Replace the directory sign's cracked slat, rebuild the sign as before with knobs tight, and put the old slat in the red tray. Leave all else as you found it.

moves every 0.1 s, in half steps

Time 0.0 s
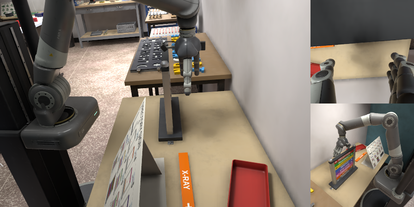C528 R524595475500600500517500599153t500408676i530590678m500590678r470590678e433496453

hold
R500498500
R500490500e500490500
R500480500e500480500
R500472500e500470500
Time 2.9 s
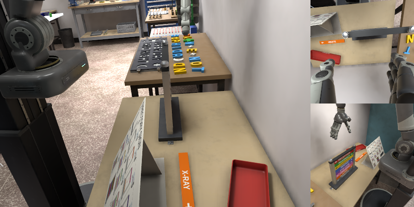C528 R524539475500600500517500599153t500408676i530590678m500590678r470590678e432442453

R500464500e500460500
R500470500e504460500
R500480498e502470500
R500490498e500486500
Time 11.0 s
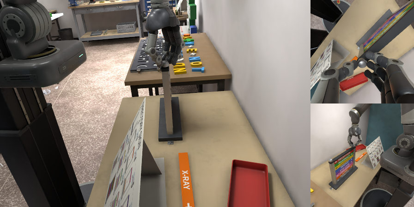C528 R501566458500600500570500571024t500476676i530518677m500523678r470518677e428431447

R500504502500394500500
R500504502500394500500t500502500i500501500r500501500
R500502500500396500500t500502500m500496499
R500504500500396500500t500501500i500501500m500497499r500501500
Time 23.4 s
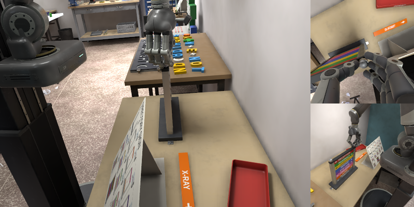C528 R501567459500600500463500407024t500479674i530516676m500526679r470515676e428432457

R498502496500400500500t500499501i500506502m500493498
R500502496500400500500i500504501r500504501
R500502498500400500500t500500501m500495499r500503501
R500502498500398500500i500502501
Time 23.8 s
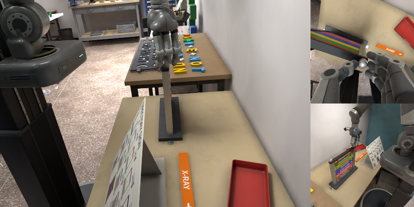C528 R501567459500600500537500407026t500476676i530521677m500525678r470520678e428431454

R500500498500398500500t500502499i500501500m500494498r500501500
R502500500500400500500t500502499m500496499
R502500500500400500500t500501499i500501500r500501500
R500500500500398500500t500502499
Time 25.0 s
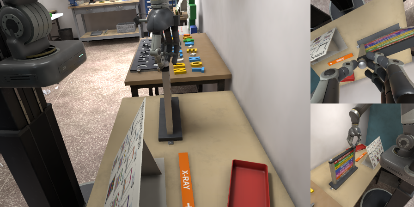C528 R501567458500600500538500593026t500475676i530519677m500524678r470519678e429432445

R500500502500398500500m500497499
R500502502500396500500t500502499
R500502502500396500500t500503499
R500500502500396500500t500507498i500499499m500496499r500499499
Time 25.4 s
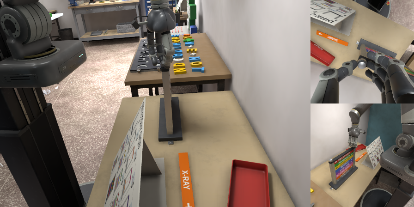C528 R501567459500600500460500592026t500474676i530521678m500523678r470521678e429432442

R500500500500398500500t500510497i500497499m500495499r500497499
R500500500500398500500t500511497m500494498
R500500502500414500500t500505499i500499500m500496499r500499500
R498500502500446500500t500499500i500502501m500499500r500502501
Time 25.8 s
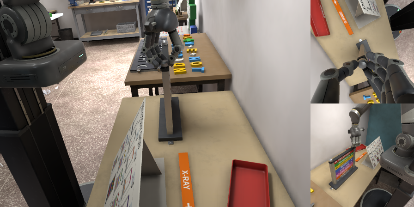C528 R502567458501600500411501546025t500476676i530519677m500524678r470519677e429433438

R498500502500474500500t500497500i500504501m500501500r500504501
Rt500496500i500505501m500502500r500505501
Rt500495500i500505500m500504500r500505500
Rt500494500i500507500m500505500r500507500
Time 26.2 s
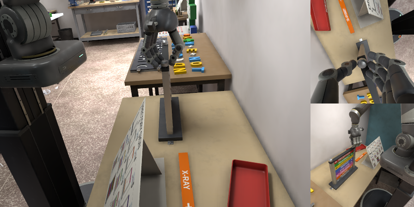C528 R501567459501600500408501539033t500471676i530524678m500527678r470524678e429433438

Rt500496500r500506500
Rt500498500
R500500500500520500500i500502500
R500498500500562500500
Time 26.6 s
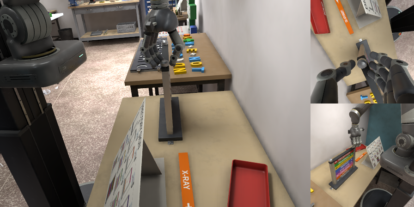C528 R501567459501600500414500551038t500468676i530529678m500530678r470529678e429433438

R500498500500592500500
R500498500500602500500
R500498500500604502500
R500496500500604500500
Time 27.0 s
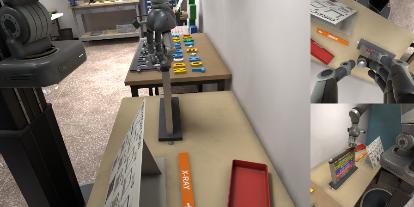C528 R501566459500600500465500594038t500468676i530529678m500530678r470529678e429432442

R500496500500602500500
R498498500500602500500
R500500498500604500500
R500500498500604500500
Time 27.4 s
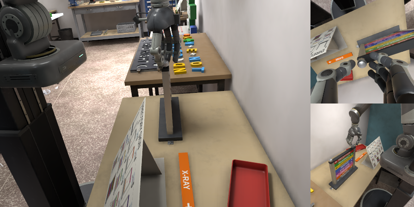C528 R501566459500600500552500585038t500468676i530529678m500530678r470529678e428432445

R500500500500602500500
R500500500500600500500
R500500500500600500500
R500500500500598500500
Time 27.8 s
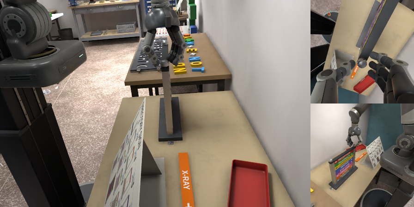C528 R501566459500600500597500525038t500468676i530529678m500530678r470529678e428431448

R500500500500598500500
R500500500500598500500
R500500500500598500500
R498500500500598500500
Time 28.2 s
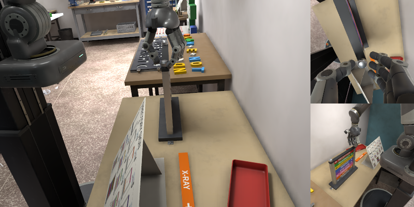C528 R501566459499600500587501451038t500468676i530529678m500530678r470529678e428431450

R498500500500598500500
R500500500500598498500
R500498500500598498500
R500498500500598500500
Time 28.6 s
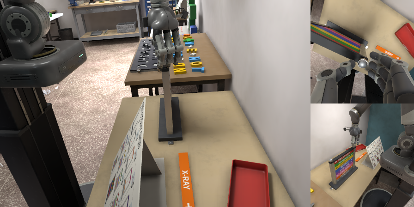C528 R501566459500600500529500404038t500468676i530529678m500530678r470529678e427431453

R500500500500600500500
R500504500500598500500t500502500i500499500m500498500r500498500
R500504500500598500500t500506500i500496500m500494500r500495500
R500502500500600500500
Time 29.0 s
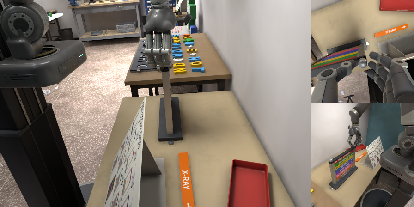C528 R501566459500600500455500411033t500471676i530527678m500527678r470526678e428431456

R500502500500598500500t500505500i500496500m500494500r500495500
R500502500500598500500t500504500i500496500
R500502500500582500500t500508497i500497499m500495498r500497499
R500500500500544500500t500516494i500493498m500491497r500493498
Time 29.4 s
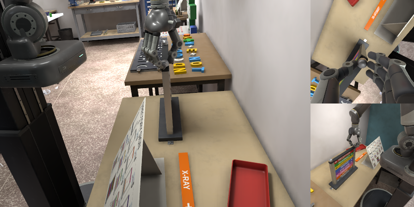C528 R501567459500600500410500456026t500475676i530523677m500524678r470522678e428431458

R500500498t500518492i500493497m500489496r500492497
R500500498t500515494i500495498r500494498
Rt500514495i500496499m500488496r500496499
R498498498500484500500t500512496i500499500r500499500
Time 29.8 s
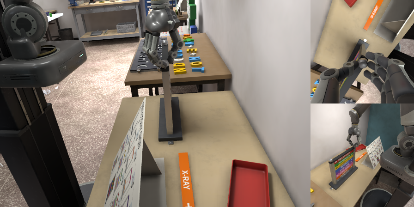C528 R502567459500600500410500457024t500478674i530517675m500525678r470515675e428432458

R498498498500444500500t500511497i500500501m500488497
R498500498500412500500t500510497i500501501m500489497r500501501
R498500498500402500500t500508498i500502501m500491498r500502501
R498500496500400500500t500505499i500503501m500493498r500503501
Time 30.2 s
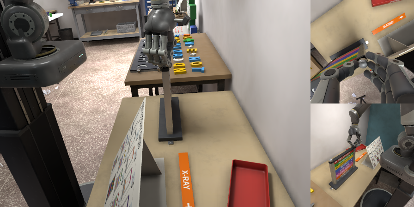C528 R501567459500600500453500412024t500477675i530518676m500525679r470516676e428432457

R500500496500400500500t500503499i500504501m500494498r500504501
R500500498500400500500t500501499i500504501r500504501
R502500498500400500500t500501500i500504501m500495499r500504501
R502500498500400500500i500502501m500494499r500502501
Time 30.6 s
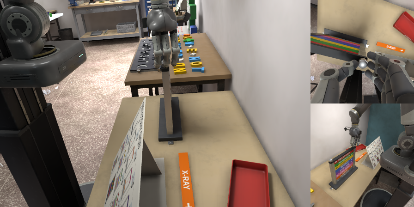C528 R501567459500600500528500404026t500476676i530522677m500524678r470520677e428431454

R502500500500400500500t500505498i500499500m500493498r500499500
R500500500502402500500t500510497i500497499m500492498r500497499
R500500500502402500500t500509497
R502500500500402500500t500508498
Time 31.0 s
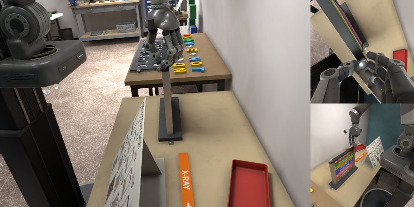C528 R501567459500600500586500450025t500477675i530520677m500524679r470518677e428431451

R502500500500402500500t500506498
R502500500500400500500i500501500m500493498r500501500
R502500502500398500500t500505499i500501501r500501501
R502500502500396500500
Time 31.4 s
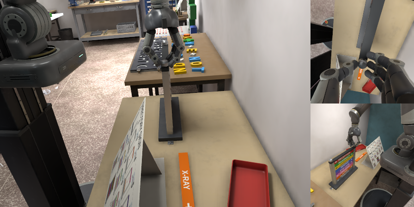C528 R501567458500600500597500525025t500476676i530521677m500524678r470519677e429432449

R502500502500396500500
R500500502500396500500t500505498m500495498r500501500
R500500502500396500500t500503499i500501500m500496499
R500500502500398500500i500502500r500502500
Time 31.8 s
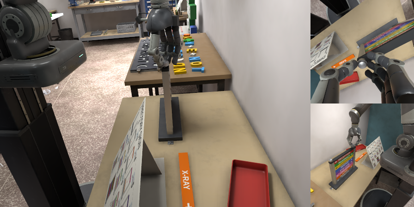C528 R501567458500600499550500587026t500475676i530521677m500524678r470520677e429432446

R500500502500398500500
R500502502500396502500t500504499i500501500r500501500
R500502502500396502500t500507498i500499500m500495499r500499500e504504476
R500500502500398500500t500509497i500497499m500494498r500497499
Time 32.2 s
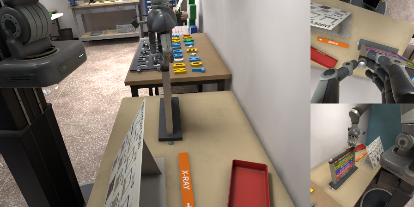C528 R502567459500600499473501596025t500475676i530522677m500523678r470521677e429432442

R498500500500398500500
R498500502500396500500
R498500502500396502500t500507498
R498500502500414502500t500504499m500497499r500500501
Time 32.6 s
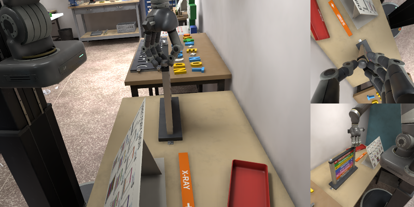C528 R502566459500600499413500549025t500476676i530520677m500524678r470518677e429433438

R498502502500446500500t500501500i500501500m500499500r500501500
R498500500500476500500t500499500i500502500m500501500r500502500
R498500502500492500500t500497500i500504500m500503500r500503500
Rt500496500i500505500m500504500r500505500
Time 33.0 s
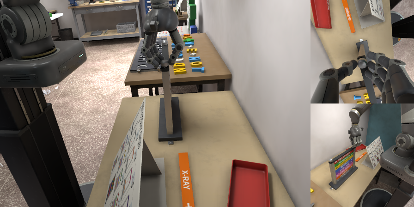C528 R501567459500600499405500532029t500473676i530522677m500525679r470521677e430433437

Rt500495500i500506501m500505500r500507501
Rt500495500i500505501r500507501
R500500498t500497500i500504501
Rr500504501
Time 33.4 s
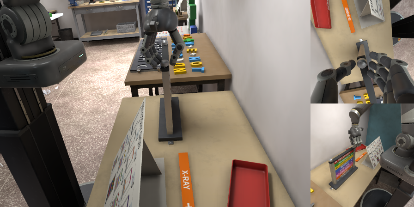C528 R501567459500600499406500533038t500468676i530528678m500530679r470527678e430433437

R500500500500520500500r500502500
R500498500500562500500
R500496500500592500500
R500496500500602500500i500501500
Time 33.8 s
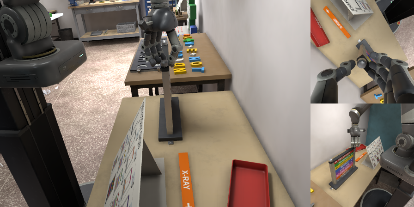C528 R501566459500600500434500575038t500468676i530529678m500530679r470529678e429433439

R500498500500604500500
R500498500500604500500
R500498500500604500500
R500498500500602500500
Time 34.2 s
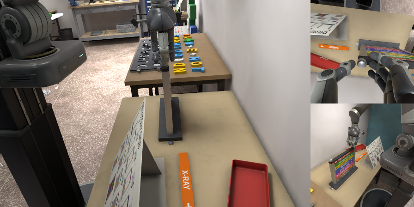C528 R501566459500600500508500600038t500468676i530529678m500530679r470529678e429432443

R500498500500602500500
R500500500500604500500
R500500498500602500500
R500500500500600500500
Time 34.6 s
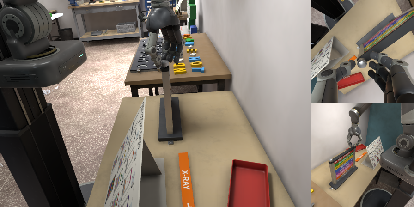C528 R501566459500600500576500565038t500468676i530529678m500530679r470529678e428432446

R500500500500600500500
R500500500500600500500
R500500500500598500500
R498500500500598500500
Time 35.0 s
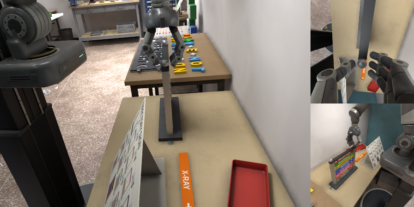C528 R501566459499600500600501493038t500468676i530529678m500530679r470529678e428432448

R498500500500598500500
R500500500500598500500
R500498500500598500500
R500498498500598500500
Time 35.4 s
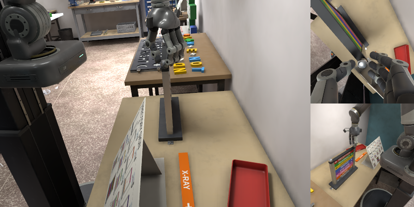C528 R501566459500600500575501433038t500468676i530529678m500530679r470529678e428431451

R500500500500598500500
R500500500500598500500
R500502500498598500500
R500502500498600500500t500503499i500499500m500497499r500499500
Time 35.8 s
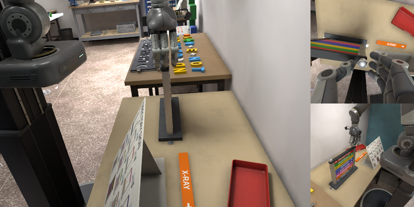C528 R501566459500600500498500400038t500468676i530529678m500530679r470529678e427431453

R500502500500598500500t500506499i500496500m500494499r500496500
R500502500500598500500
R500502500500598500500t500505500i500496500m500495500r500496500
R500502500500598500500i500496500r500496500
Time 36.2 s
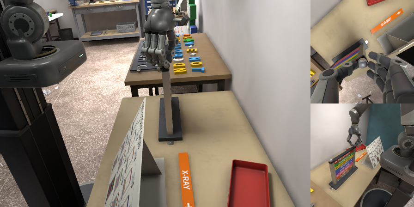C528 R501566459500600500430500429028t500474675i530525678m500525678r470525678e428431456

R498502500500582500500t500502500i500499500m500499500r500499500
R500502500500544500500t500514495i500494498m500492497r500493498
Rt500525489i500488496m500486495r500488496
Rt500526488i500488496m500486495r500488496
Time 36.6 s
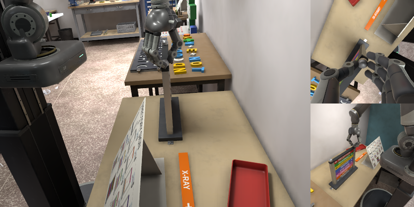C528 R502567459500600501412500452023t500479674i530517675m500525678r470516675e428432457

R498500498498500500500t500523490i500490497m500483495r500491497
Rt500518493i500497499m500483495r500497499
Rt500513496i500501501m500485496r500501501
R494500496500484500500t500507498i500505502m500488497r500505502
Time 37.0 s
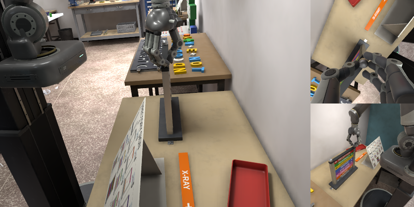C528 R502566459500600500413500451023t500480674i530512674m500526678r470512674e428432458

R494500496500444500500t500506498
R496502496500412500500t500506498i500504502m500487497r500504502
R498502496500402502500i500503501m500488497
R498500496500400502500t500506498m500489497r500502501
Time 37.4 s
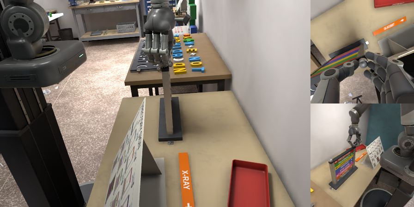C528 R501566459500600500459500409024t500478675i530517676m500525679r470517676e428431456

R500502496500398500500m500490497
R500502496500398500500
R502500498500398500500
R502500498500400500500r500501500
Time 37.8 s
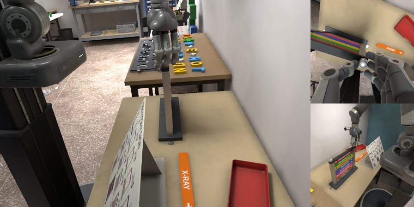C528 R501566459500600500525500403024t500478675i530518676m500525679r470517677e428431453

R502500498500400500500t500506498i500501500
R502500498500398500500
R504500500500398498500
R504500500500400498500
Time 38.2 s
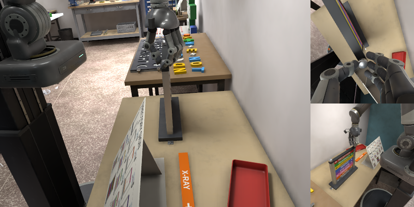C528 R501566459500600500589500455024t500478675i530519676m500525679r470518677e428431451

R502500500500400500500
R504500500500396500500
R504500502500394500500
R502500502500394500500
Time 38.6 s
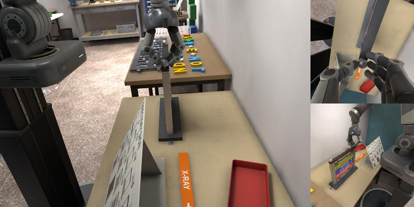C528 R501566458500600500595500531024t500477675i530519676m500524678r470518677e428431448

R502500502500394500500
R502500504500394500500
R502500504500394500500
R500500504502394500500
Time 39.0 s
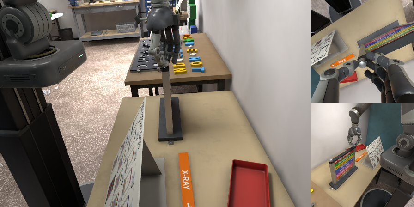C528 R501566458500600499545501589024t500477675i530519676m500524678r470518677e428432446

R500500504502394500500t500507498e502500478
R500500504500394500500
R500500502500394500500m500492497
R500500502500394500500
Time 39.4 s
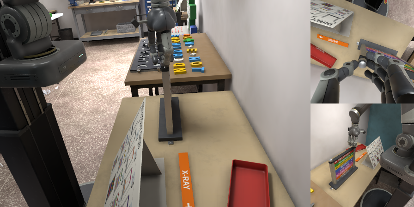C528 R502566458500600500467500594024t500477675i530519676m500524678r470518677e429432441

R498500502500396500500
R498500502500396500500
R498500502500394500500
R498494502500414500500
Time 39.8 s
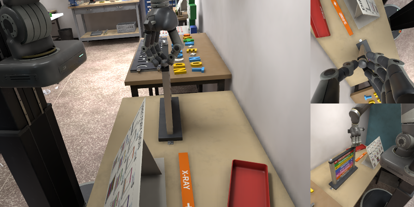C528 R502566459501600499410501544024t500477675i530519676m500524678r470518677e429432438

R498482502502456502500
R498474502
R498472500500500500500m500491497
R500478500
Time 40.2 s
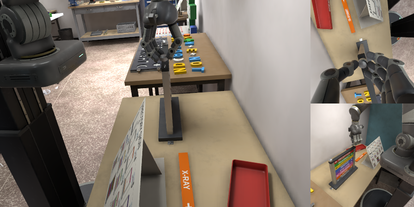C528 R501560459500600500406500534024t500477675i530519676m500524678r470518677e426431438

R500488500
hold
hold
R502488500500528500500
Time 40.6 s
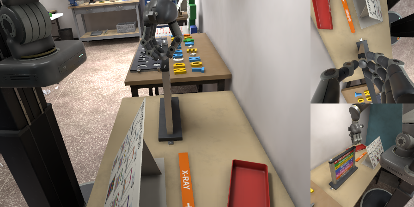C528 R501559459500600500407500537024t500477675i530519676m500524678r470518677e425431438

R504476502500558500500
R506474506500568500500
R513478507500566500500
R529480518500558500500
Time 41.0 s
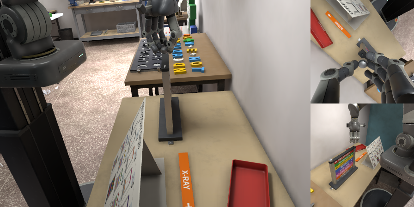C528 R504554460500600500436500577024t500477675i530519676m500524678r470518677e423430441

R552482532500552500500
R580492551500552502500
R601506563500558500500
R598530559500560500500
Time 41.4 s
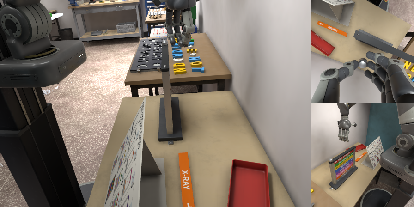C528 R522554472499600500474500597024t500477675i530519676m500524678r470518677e438436442

R582556552500558500500
R553590534500546498500
R527618518500536496500
R508628505502530496500
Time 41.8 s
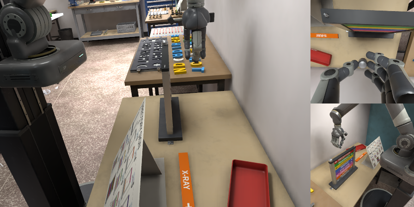C528 R532575478499600499508501600024t500477675i530519676m500524678r470518677e457448446

R500630500502526498500
R498630498502526498500
R498632498500528496500
R498632500500526496500
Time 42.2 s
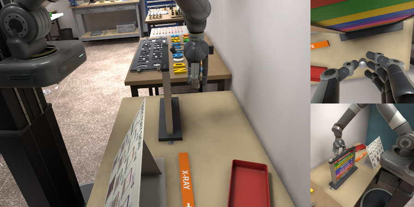C528 R532604478499600499529501596024t500477675i530519676m500524678r470518677e470461450

R498632500500526498500
R500632498502526498500
R498630498502526498500
R498616498500516498500
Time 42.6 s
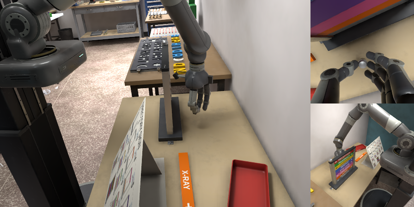C528 R532633478498600500547501588024t500477675i530519676m500524678r470518677e482480455

R498596498500506498500
R498568498
R498540498502500496500t500505499m500493498
R500516498t500502500m500497499
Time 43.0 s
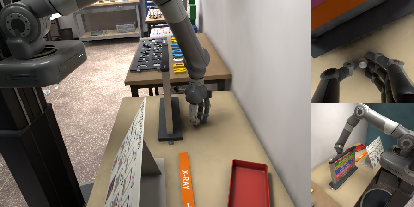C528 R532646478500600500548500588024t500478675i530519676m500525678r470518677e486492458

R498506498t500499500i500501500m500501500r500501500
Rt500497500i500502500m500502500r500503500
Rt500496500i500504500m500503500r500504500
Rt500495500i500505500m500504500r500505500
